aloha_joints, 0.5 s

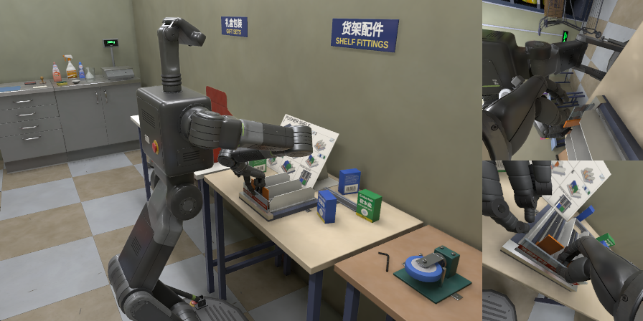R joints 77 8 -119 121 30 -99 123, 311 -4 80, 7 -10 -99, 100 -1 7, 0, tips 15 40 124, 23 53 125, 6 54 125, -10 42 56, -22 41 51. L joints 56 44 -75 92 123 -90 -154, 316 113 121, -9 -68 -72, 99 -4 -9, 14, tips 15 -32 124, 24 -61 126, 6 -62 125, -10 -40 66, -21 -39 59. Torso joints 375. Base. Camera -423 -1198 786, 45 81 -37, 87 -49 -2
[0.973, 0.760, -1.317, 1.598, 2.154, -1.566, -2.684, 0.14, 0.015, -0.032, 0.124, 0.024, -0.061, 0.126, 0.006, -0.062, 0.125, -0.010, -0.040, 0.066, -0.021, -0.039, 0.059, 1.337, 0.140, -2.083, 2.119, 0.515, -1.734, 2.143, 0.00, 0.015, 0.040, 0.124, 0.023, 0.053, 0.125, 0.006, 0.054, 0.125, -0.010, 0.042, 0.056, -0.022, 0.041, 0.051, 0.375, 0.000, 0.000, 0.000]

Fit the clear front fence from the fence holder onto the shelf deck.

[0.973, 0.760, -1.317, 1.597, 2.154, -1.566, -2.684, 0.15, 0.015, -0.032, 0.124, 0.024, -0.061, 0.126, 0.006, -0.062, 0.125, -0.010, -0.040, 0.066, -0.021, -0.039, 0.060, 1.336, 0.139, -2.083, 2.117, 0.515, -1.733, 2.143, 0.06, 0.014, 0.036, 0.124, 0.023, 0.058, 0.125, 0.006, 0.058, 0.125, -0.010, 0.042, 0.056, -0.021, 0.041, 0.051, 0.375, 0.000, 0.000, 0.000]
